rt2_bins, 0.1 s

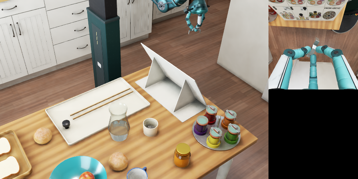R 144 -546 361, 0 0 -100, 47 89 0, 16, tips 0 -16 153, 14 8 152, -14 8 152. Base. Camera -957 -1546 1155, 44 62 -65, 82 -57 0

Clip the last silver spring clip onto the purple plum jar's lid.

0 128 128 128 128 128 128 254 128 128 128 128 128 128 128 128 128 138 128 123
